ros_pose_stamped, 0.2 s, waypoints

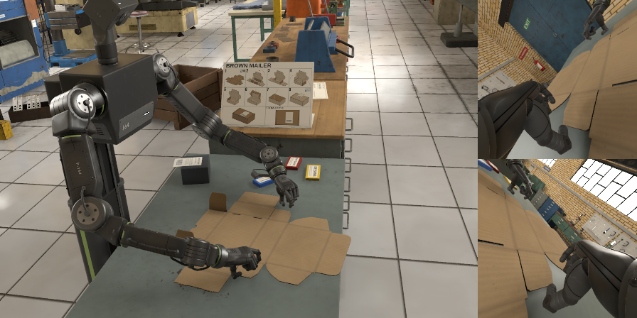R 569 -179 21, 26 27 -93, 65 66 37, 29, tips 13 11 91, 13 68 91, 5 37 63, -8 34 56, -18 33 50. L 569 181 22, 27 -26 -93, -66 65 -37, 29, tips 13 -11 91, 13 -67 92, 5 -37 62, -8 -33 55, -18 -33 50. Base. Camera 1020 -1177 900, -38 82 -43, 92 39 -6
right_pose: {position: {x: 0.5685, y: -0.1790, z: 0.0211}, orientation: {x: 0.375, y: 0.907, z: 0.176, w: 0.073}}
right_gripper: {position: 0.0291}
right_thumb: {thumb_x: 0.0131, thumb_y: 0.0108, thumb_z: 0.0905}
right_index: {index_x: 0.0133, index_y: 0.0679, index_z: 0.0910}
right_middle: {middle_x: 0.0050, middle_y: 0.0370, middle_z: 0.0628}
right_ring: {ring_x: -0.0083, ring_y: 0.0339, ring_z: 0.0557}
right_little: {little_x: -0.0181, little_y: 0.0333, little_z: 0.0495}
left_pose: {position: {x: 0.5688, y: 0.1807, z: 0.0217}, orientation: {x: -0.377, y: 0.906, z: -0.176, w: 0.073}}
left_gripper: {position: 0.0288}
left_thumb: {thumb_x: 0.0125, thumb_y: -0.0107, thumb_z: 0.0907}
left_index: {index_x: 0.0133, index_y: -0.0674, index_z: 0.0917}
left_middle: {middle_x: 0.0051, middle_y: -0.0368, middle_z: 0.0620}
left_ring: {ring_x: -0.0084, ring_y: -0.0334, ring_z: 0.0551}
left_little: {little_x: -0.0180, little_y: -0.0329, little_z: 0.0502}
base: {forward: 0.0000, left: 0.0000, turn_left: 0.000}

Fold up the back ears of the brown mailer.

right_pose: {position: {x: 0.5688, y: -0.1753, z: 0.0063}, orientation: {x: 0.375, y: 0.907, z: 0.176, w: 0.073}}
right_thumb: {thumb_x: 0.0124, thumb_y: 0.0110, thumb_z: 0.0906}
right_index: {index_x: 0.0133, index_y: 0.0680, index_z: 0.0910}
right_middle: {middle_x: 0.0050, middle_y: 0.0370, middle_z: 0.0622}
right_ring: {ring_x: -0.0084, ring_y: 0.0339, ring_z: 0.0558}
right_little: {little_x: -0.0178, little_y: 0.0328, little_z: 0.0500}
left_pose: {position: {x: 0.5691, y: 0.1763, z: 0.0066}, orientation: {x: -0.378, y: 0.906, z: -0.175, w: 0.074}}
left_gripper: {position: 0.0291}
left_thumb: {thumb_x: 0.0121, thumb_y: -0.0103, thumb_z: 0.0898}
left_index: {index_x: 0.0133, index_y: -0.0675, index_z: 0.0918}
left_middle: {middle_x: 0.0048, middle_y: -0.0368, middle_z: 0.0624}
left_ring: {ring_x: -0.0084, ring_y: -0.0335, ring_z: 0.0550}
left_little: {little_x: -0.0176, little_y: -0.0328, little_z: 0.0495}
base: {forward: -0.0001, left: 0.0001, turn_left: 0.000}
